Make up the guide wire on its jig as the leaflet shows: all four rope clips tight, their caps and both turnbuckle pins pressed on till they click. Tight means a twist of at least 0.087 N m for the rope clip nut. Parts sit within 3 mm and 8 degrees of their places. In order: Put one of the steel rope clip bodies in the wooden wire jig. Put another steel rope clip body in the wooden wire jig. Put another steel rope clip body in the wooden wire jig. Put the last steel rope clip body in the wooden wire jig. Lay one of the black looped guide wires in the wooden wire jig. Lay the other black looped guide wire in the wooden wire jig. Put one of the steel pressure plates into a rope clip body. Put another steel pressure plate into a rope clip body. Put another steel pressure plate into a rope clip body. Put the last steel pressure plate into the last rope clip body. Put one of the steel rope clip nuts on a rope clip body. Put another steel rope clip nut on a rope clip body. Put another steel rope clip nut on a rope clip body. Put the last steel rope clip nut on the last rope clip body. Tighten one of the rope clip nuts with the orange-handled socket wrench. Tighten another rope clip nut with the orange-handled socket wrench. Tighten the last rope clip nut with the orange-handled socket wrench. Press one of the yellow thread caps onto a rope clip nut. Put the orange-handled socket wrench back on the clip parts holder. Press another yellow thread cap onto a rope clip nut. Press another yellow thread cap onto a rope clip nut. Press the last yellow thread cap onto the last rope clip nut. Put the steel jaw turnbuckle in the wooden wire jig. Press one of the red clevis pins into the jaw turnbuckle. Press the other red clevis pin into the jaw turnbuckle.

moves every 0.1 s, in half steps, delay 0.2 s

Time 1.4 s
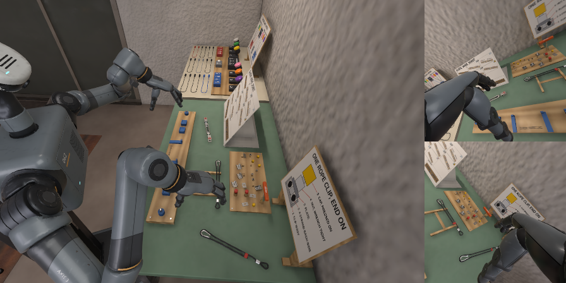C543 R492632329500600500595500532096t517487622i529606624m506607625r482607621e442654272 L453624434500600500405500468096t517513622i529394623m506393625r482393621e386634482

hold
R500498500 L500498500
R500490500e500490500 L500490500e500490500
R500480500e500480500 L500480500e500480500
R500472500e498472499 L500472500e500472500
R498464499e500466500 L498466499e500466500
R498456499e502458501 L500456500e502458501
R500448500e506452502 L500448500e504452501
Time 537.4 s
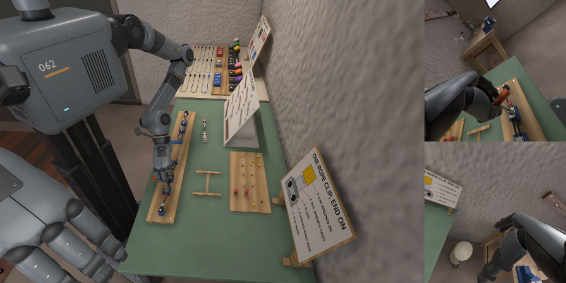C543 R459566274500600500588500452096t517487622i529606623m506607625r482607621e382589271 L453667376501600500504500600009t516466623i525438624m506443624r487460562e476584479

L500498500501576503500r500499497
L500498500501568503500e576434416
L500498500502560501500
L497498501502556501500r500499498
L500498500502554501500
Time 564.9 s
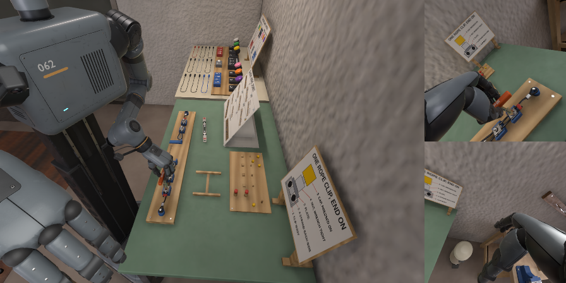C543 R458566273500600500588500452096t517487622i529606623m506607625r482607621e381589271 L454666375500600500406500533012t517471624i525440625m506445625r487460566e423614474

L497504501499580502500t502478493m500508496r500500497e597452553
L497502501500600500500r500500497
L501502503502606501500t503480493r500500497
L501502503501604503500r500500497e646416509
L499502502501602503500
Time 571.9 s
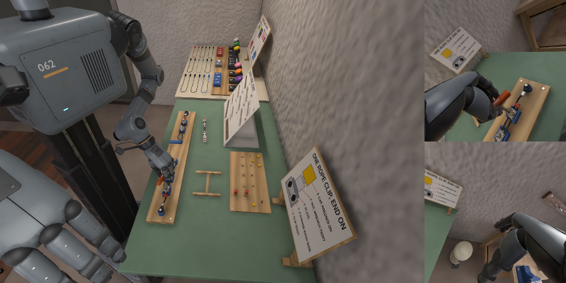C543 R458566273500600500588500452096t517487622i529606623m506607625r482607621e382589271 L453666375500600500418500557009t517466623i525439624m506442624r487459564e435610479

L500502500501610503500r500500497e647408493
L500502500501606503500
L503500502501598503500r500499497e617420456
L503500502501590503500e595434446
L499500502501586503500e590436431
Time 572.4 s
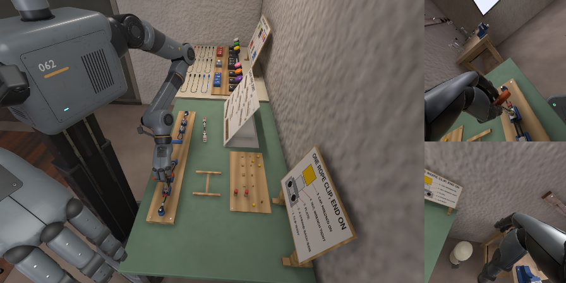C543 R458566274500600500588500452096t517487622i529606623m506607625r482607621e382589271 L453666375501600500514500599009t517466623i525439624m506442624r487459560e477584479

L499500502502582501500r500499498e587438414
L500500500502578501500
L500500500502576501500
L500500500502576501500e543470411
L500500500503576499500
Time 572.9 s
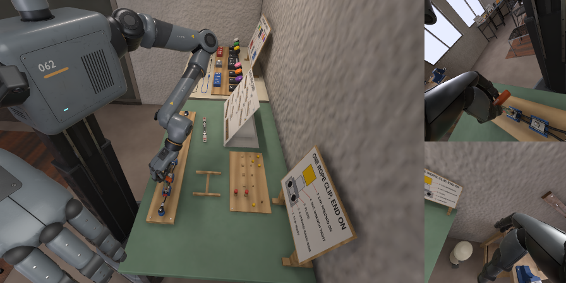C543 R458566274500600500588500452096t517487622i529606623m506607625r482607621e382589271 L453666376501600499578500562009t517466623i525439624m506442624r486458557e498568458

L499500502503582499500
L499498502503592499500
L500498500503574502500
L499498497503536502500
hold
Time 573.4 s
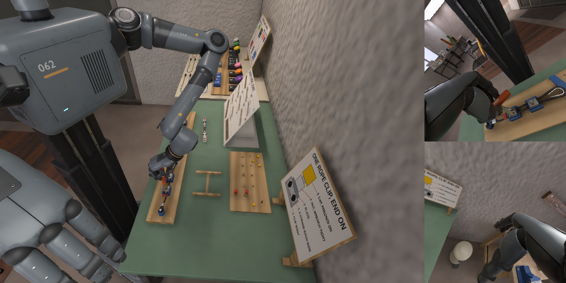C543 R458566274500600500588500452096t517487622i529606623m506607625r482607621e382589271 L453666377500600499600499492009t517466623i525439624m506442624r486458556e502568438

hold
hold
hold
L500500500500486500500t501487496i499507498m500507497
L498500499500474500500t500496499i500502499m500502499e499492519
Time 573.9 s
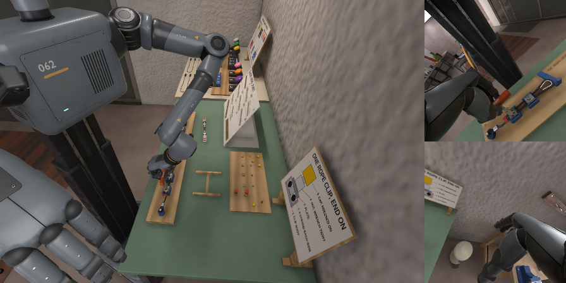C543 R458566274500600500588500452096t517487622i529606623m506607625r482607621e382589271 L453666377500600500599500484009t517466623i525439624m506442625r486458556e503568437

L500500500500478500500t500501500i500499500m500499500
L499500502498486499500t500501500i500498500m500499500
L499498502500490500500t500501500i500498500m500498500
L500494500500490500500t500502500i500497500m500498500
L500474500500486500500t500506500i501494500m500491500r500501502
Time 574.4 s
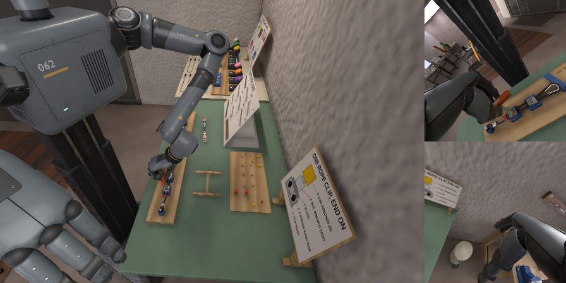C543 R458566274500600500588500452096t517487622i529606623m506607625r482607621e381589271 L453666376500600500600500500013t517468624i525437624m506440625r486458556e502567441

L500456500500476500500t500508500i501494500m500491500r500501505
L500466500500446500500t500506500i500496500r500500506
L500488500498416499500r500501506
L498500503498408499500r500501505
L497500501499412502500r500501504
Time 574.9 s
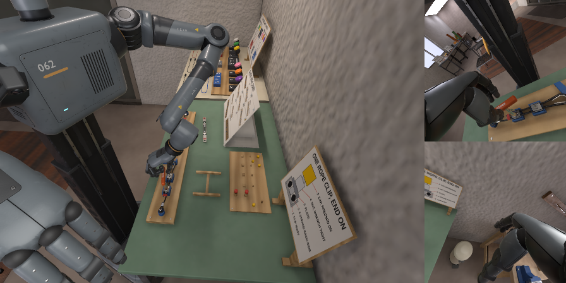C543 R458567273500600500588500452096t517487622i529606623m506607625r482607621e381589271 L453660376500600500597500523028t516475624i526431624m506431625r487459561e502563448

L496500499499414502500
L498502499497414501500
L498502499498414499500
L497502501498414499500
L499502502498412496500
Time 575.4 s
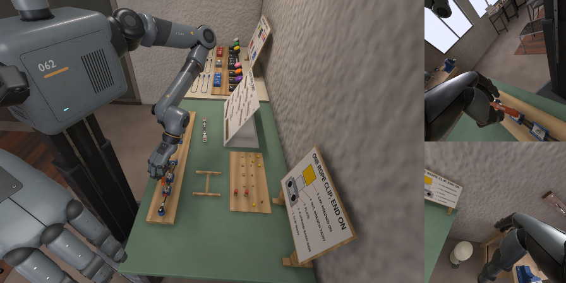C543 R459567273500600500588500452096t517487622i529606623m506607625r482607621e382589271 L453659376499600501542500591029t516476624i526431624m506430625r487460566e483576477

L500502500499406497500
L501502498499400497500
L503502499499396497500
L503502499499396497500e368588474
L502502501501398498500
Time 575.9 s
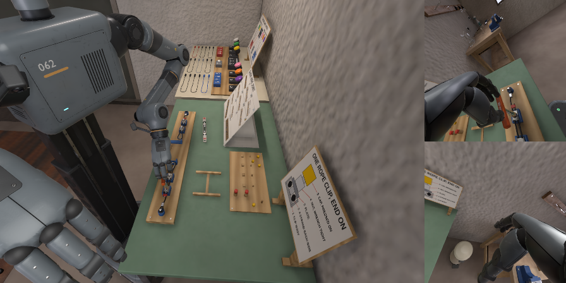C543 R458566274500600500588500452096t517487622i529606623m506607625r482607621e382589271 L453659375499600500467500594029t516476624i526431624m506430625r487460566e458594486

L500502500502396497500e379576433
L500502500502396497500
L500504500501402498500
L499522502503432499500
L499542502503464499500e474514463
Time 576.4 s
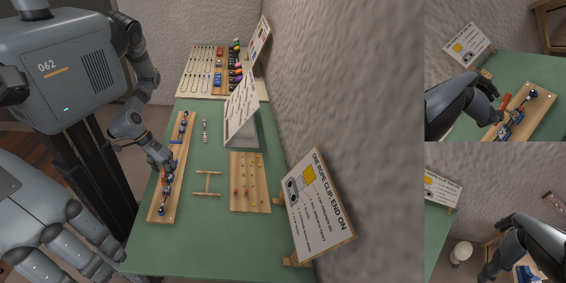C543 R458566274500600500588500452096t517487622i529606623m506607625r482607621e382588271 L454659375500600499402500518029t516476624i526431624m506430625r487460566e420617468

L501536503501486498500
hold
L499502502
hold
hold
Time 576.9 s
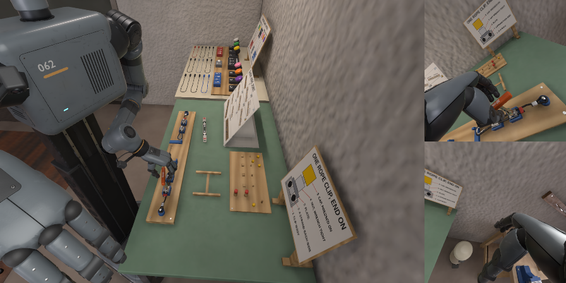C543 R459566274500600500588500452096t517487622i529606623m506607625r482607621e382589271 L454666376501600499400501493029t516476624i526431624m506430625r487460566e416619463

hold
Lt500495500i500504500m500506500
L502500501500502500500
L500500500500506500500t500495500i500504500m500506499
L500500500500512500500t500496500i500504500m500506499
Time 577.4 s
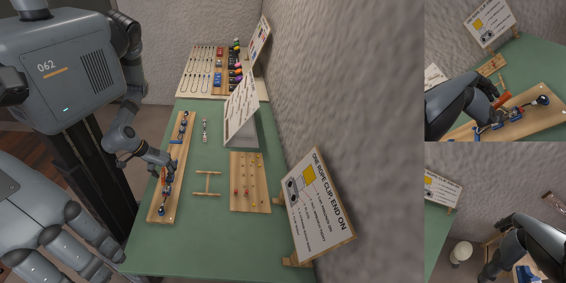C543 R458566273500600500588500452096t517487622i529606623m506607625r482607621e382589271 L454666375501600500400501494025t517474624i525432624m506433625r487460566e416619464

L500500500500518500500t500496500i500504500m500505500
L500500500500524500500t500496500i500504500m500504500
L500500500500532500500t500496500i500504500m500505500
L500500500500536500500t500501500i500500501m500505500
L500502500500538500500t501497499i500501499m500501499
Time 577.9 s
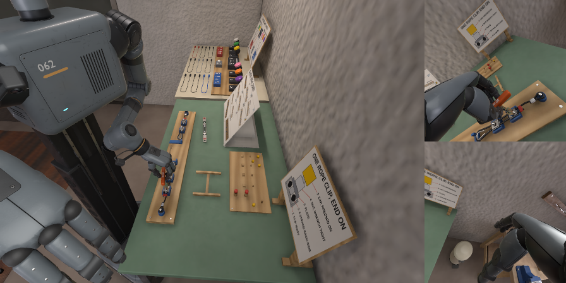C543 R458566273500600500588500452096t517487622i529606623m506607625r482607621e382589271 L454666375501600500401501510013t517468624i525438625m506441625r487460566e421617469

L500506500499544502500t501488497i500505498m500503498r500500498e552478538
L500504500499568502500t501481494i499509497m500505497r500500497
L499502502502590501500t501480493i499510497m500507497e606442557
L499502502502602501500t502481493i499511496m500508496r500500497
L499502502499606502500r500500497
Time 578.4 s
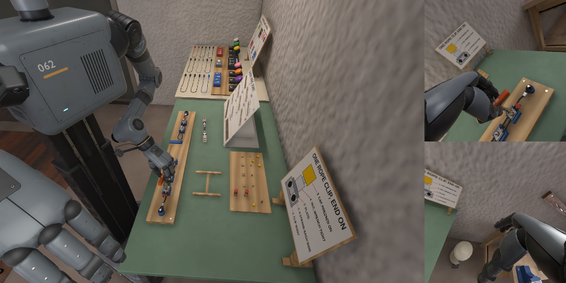C543 R458566273500600500588500452096t517487622i529606623m506607625r482607621e382589271 L453666375500600500418501557010t517466623i525438624m506443624r487460564e439608481

L499502502499606502500i499510497e635412511
L500502500502604501500r500500497
L502502501502598501500
L503502502501590503500e606426458
L503500502501568503500r500499498
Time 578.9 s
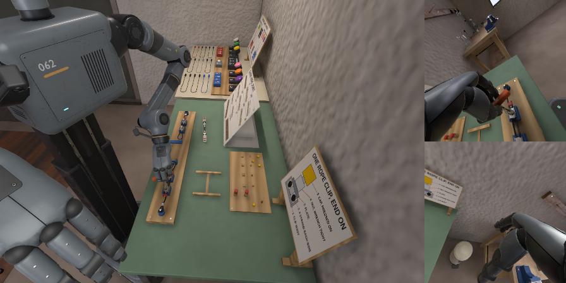C543 R458566274500600500588500452096t517487622i529606623m506607625r482607621e381589271 L452666375501600500491500600009t517466623i525438624m506443624r487460561e467591483

L502500501501544503500
L499500502502530501500e537474470
L499500502502528501500r500499499
L498500499502528501500e529480471
L501500498500526500500
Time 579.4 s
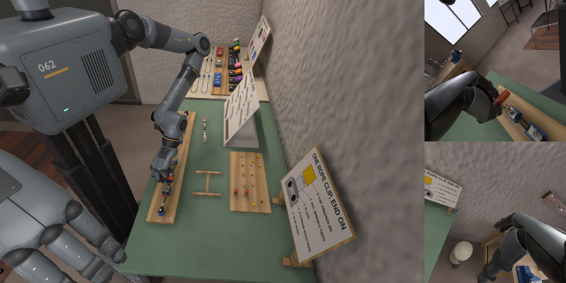C543 R458567273500600500588500452096t517487622i529606623m506607625r482607621e382589271 L453666376501600500545500589009t517466623i525439624m506443624r487459558e486577473

L500500500500538500500
L500500500500554500500
L503500499502564501500
L503500499503566499500
L501500498503568499500
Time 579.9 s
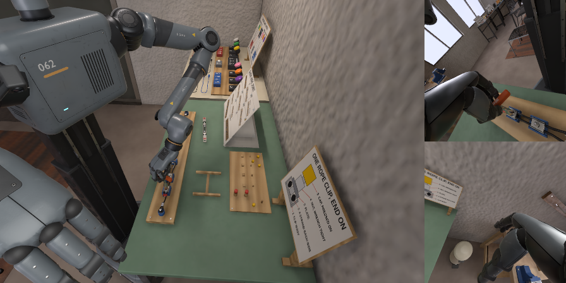C543 R458566274500600500588500452096t517487622i529606623m506607625r482607621e382589271 L453666376500600499573501568009t517466623i525439624m506443624r487458557e496568461

L500500500503570499500
L499500502502576501500
L500498500502584501500
L501498498502564501500
L501500498501528498500
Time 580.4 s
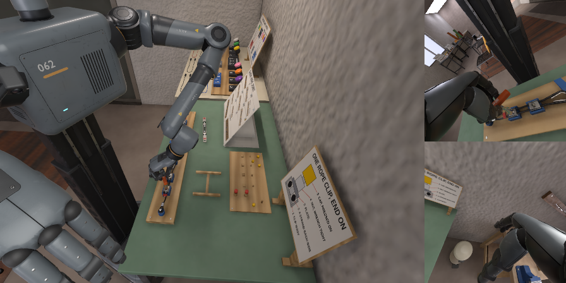C543 R458566273500600500588500452096t517487622i529606623m506607625r482607621e382589271 L453666377500600499600500503009t517466623i525439624m506443624r487458557e504563435

L500500500501506498500
hold
hold
hold
L499500497500488500500t502483494m500507497r500499499
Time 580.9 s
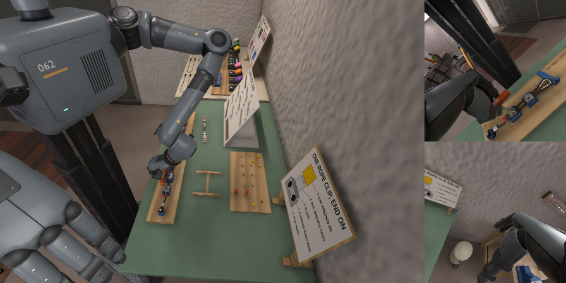C543 R458566273500600500588500452096t517487622i529606623m506607625r482607621e382589271 L453667377500600500598500482009t517466623i525439625m506443624r487458557e504563432

L499498497500476500500t501492498i500504499m500503499
L500498500500478500500t500501500i500499500m500500499r500501500e500494517
L501500503500486500500t500501500m500499500r500501501
L499500502500490500500t500501500i500498500m500499500
L500494500498490499500t500501500i500498500m500498500
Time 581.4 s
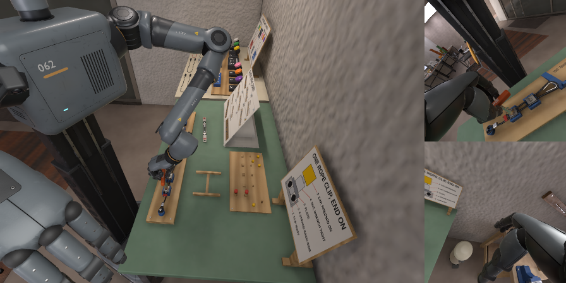C543 R458567273500600500588500452096t517487622i529606623m506607625r482607621e382589271 L453666376500600500600500495012t516468624i525438625m506441624r486458557e504563435

L500472500498486499500t500503500i500496500m500496500
L500452500500474500500t500508500i501493500m500490500r500501504
L500464500500444500500i500495500r500502506e495468550
L500490500500416500500m500494500r500502506
L499500502499412502500r500501505
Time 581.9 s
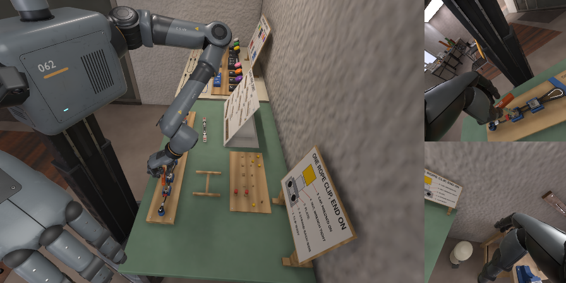C543 R458567273500600500588500452096t517487622i529606623m506607625r482607621e382589271 L453660376501600500599499514024t516473624i525432625m506434624r487459559e504557443

L496500502497418501500
L494500501497422501500r500500502
L496502499497422501500
L499502502498422499500r500500501
L501502503498420499500
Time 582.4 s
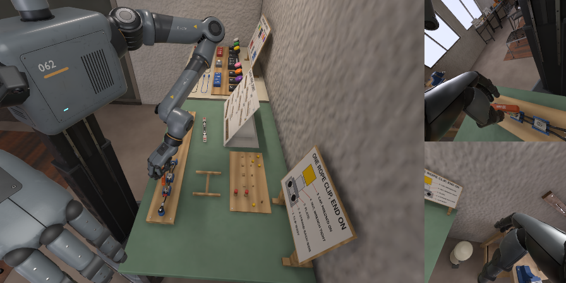C543 R459567273500600500588500452096t517487622i529606623m506607625r482607621e382589271 L453659376500600500567500575029t516476624i526431625m506430624r487460566e497563462

L502502501498414499500
L501504498499410497500e399584550
L501504498499404497500
L501502498499400497500
L502502501499396497500e382594493
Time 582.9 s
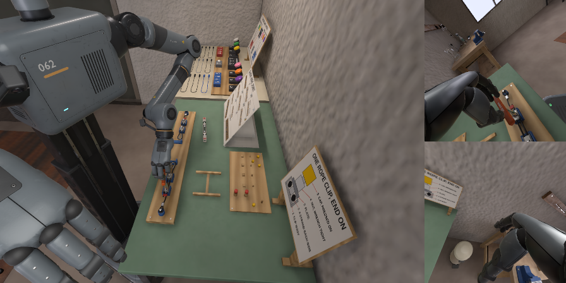C543 R458566274500600500588500452096t517487622i529606623m506607625r482607621e382589271 L453659375499600500487500599030t516476624i526431625m506430624r487460566e467589484

L502502501499396497500
L500502500499396497500
L500502500501394498500e386584430
L500502500503396499500
L499510502503410499500
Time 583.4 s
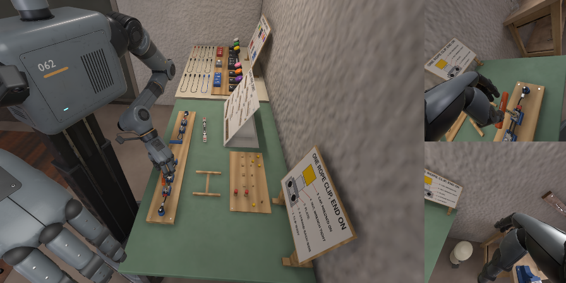C543 R458566274500600500588500452096t517487622i529606623m506607625r482607621e382588271 L454659375499600499417500555030t516476624i526431625m506430624r487460566e442608479

L498532503503444499500
L498542503503476499500
L499528502501492498500
hold
hold
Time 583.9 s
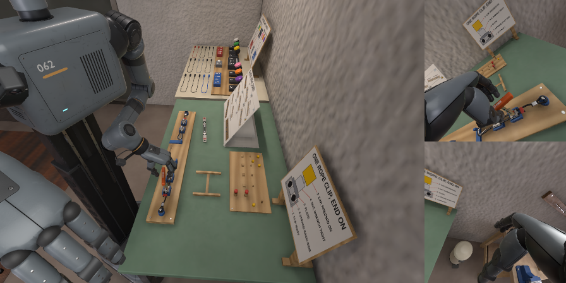C543 R458567273500600500588500452096t517487622i529606623m506607625r482607621e382589271 L454664375500600500400500494030t516476624i526430625m506430624r487460566e423619464

hold
hold
Le459498496
Le420494489
Le409488484
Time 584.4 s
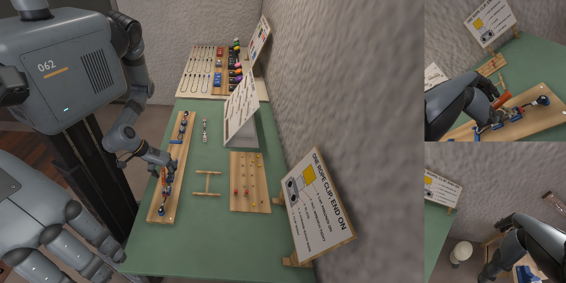C543 R458566273500600500588500452096t517487622i529606623m506607625r482607621e382589271 L454666375500600500400500493030t516476624i526430625m506430624r487460566e423619464

L496500502500500500500e410482480
Le411478474
Lt501499500i500501500m500501500e416474470
Lt501495500i500505500m500504500e449482480
L500502500500502500500
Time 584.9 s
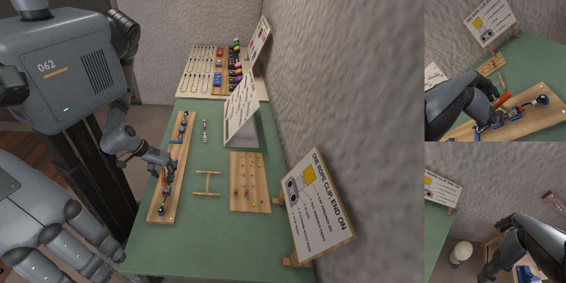C543 R458566273500600500588500452096t517487622i529606623m506607625r482607621e382589271 L454665375500600500400500493030t516476624i526431625m506430624r487460566e395614457

L502500501500506500500t500495500i500505500m500504500e510502510
L502500501500508500500t500496500i500505500m500505500
L500500500500514500500t500496500i500505500e503496514
L497500501500522500500t500496500i499505500m500505500
L497500501500530500500t500496500i499506500m500505500
